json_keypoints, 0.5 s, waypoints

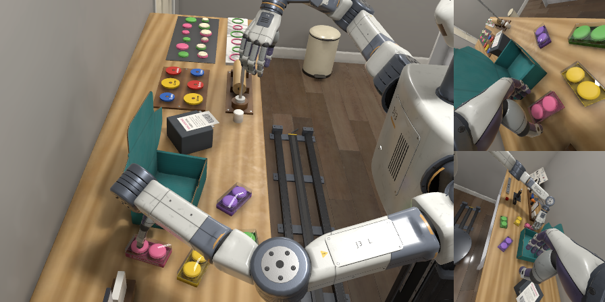R 402 -300 345, 0 0 -100, 43 90 0, 40, tips 15 19 124, 21 75 126, 4 74 125, -13 75 122, -27 77 110. L 654 53 83, 17 11 -98, 25 96 15, 74, tips 15 -2 124, 21 -91 125, 4 -92 125, -12 -92 122, -28 -94 108. Camera 510 754 893, -3 -78 -62, -100 -2 7
{"right": {"points": [402.5, -300.6, 464.7, 389.4, -327.6, 344.7, 415.0, -273.1, 344.8], "thumb": [15.3, 19.3, 124.3], "index": [20.7, 74.6, 125.6], "middle": [3.7, 74.3, 124.9], "ring": [-12.5, 74.7, 121.9], "little": [-27.1, 76.6, 109.6]}, "left": {"points": [633.6, 39.7, 200.9, 665.9, 98.3, 90.7, 642.7, 8.1, 76.3], "thumb": [15.2, -2.3, 124.1], "index": [21.0, -91.3, 125.2], "middle": [4.1, -91.7, 125.3], "ring": [-12.4, -92.4, 121.6], "little": [-28.1, -93.7, 107.6]}}

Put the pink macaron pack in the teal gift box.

{"right": {"points": [402.6, -300.5, 464.6, 389.5, -327.5, 344.6, 415.1, -273.0, 344.7], "thumb": [15.5, 18.7, 124.5], "index": [20.7, 74.1, 124.8], "ring": [-12.5, 74.9, 121.9], "little": [-27.1, 76.8, 109.6]}, "left": {"points": [633.6, 41.7, 152.6, 666.6, 100.1, 42.5, 642.6, 9.8, 28.0], "thumb": [15.3, -2.0, 124.1], "index": [20.9, -91.5, 125.2], "middle": [4.1, -91.5, 125.3], "ring": [-12.4, -92.2, 121.6], "little": [-28.1, -93.7, 107.7]}}
